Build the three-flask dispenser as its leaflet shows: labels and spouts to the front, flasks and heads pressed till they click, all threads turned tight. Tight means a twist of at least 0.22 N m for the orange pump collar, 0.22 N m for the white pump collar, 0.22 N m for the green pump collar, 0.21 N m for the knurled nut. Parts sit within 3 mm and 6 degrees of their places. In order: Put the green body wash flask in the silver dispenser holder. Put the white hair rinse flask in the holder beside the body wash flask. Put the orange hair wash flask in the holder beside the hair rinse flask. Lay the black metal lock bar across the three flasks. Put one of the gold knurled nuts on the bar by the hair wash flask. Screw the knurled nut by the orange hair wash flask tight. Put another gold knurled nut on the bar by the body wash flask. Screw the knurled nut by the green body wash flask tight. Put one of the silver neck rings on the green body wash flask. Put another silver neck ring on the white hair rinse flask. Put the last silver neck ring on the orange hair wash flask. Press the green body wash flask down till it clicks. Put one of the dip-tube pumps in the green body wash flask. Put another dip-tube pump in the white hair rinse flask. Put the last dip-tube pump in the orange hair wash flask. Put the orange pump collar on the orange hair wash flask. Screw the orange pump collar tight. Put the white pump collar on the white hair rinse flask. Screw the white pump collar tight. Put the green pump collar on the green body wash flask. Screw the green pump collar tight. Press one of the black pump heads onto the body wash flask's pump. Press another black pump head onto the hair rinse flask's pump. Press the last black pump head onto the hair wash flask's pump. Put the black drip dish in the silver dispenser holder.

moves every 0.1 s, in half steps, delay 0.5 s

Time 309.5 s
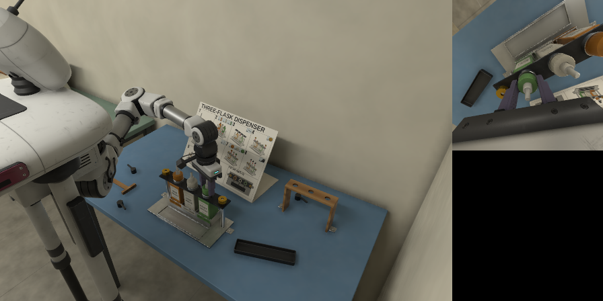C533 R482678454499600500439499579037e416622514

R500500500498612501500e498502501
R500502500498612501500
R500502500498614501500
R500500500500614500500e499494498
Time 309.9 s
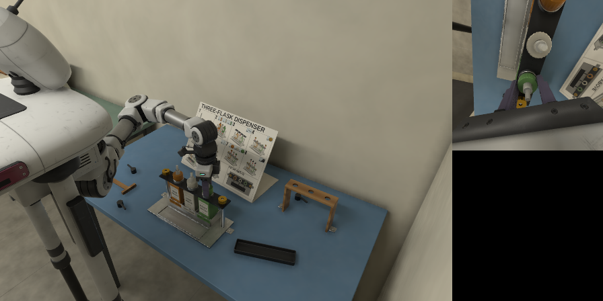C533 R482678454500600500524500597038e417630515

R500500500500612500500
R500502500500612500500
R500502500498614501500e500502500
R500500500499614503500e497482499
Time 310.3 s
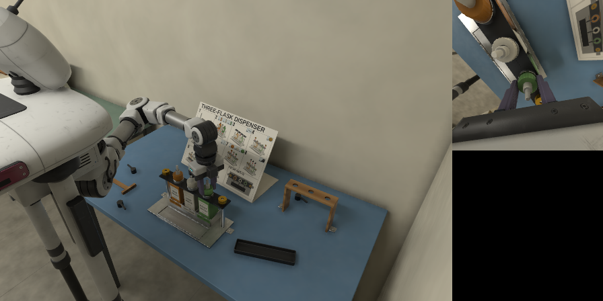C533 R482678454500600500586500552038e418632516

R502500499501612502500
R500502500500612500500e504508498
R500502500500614500500e496496502
R500502500498614501500
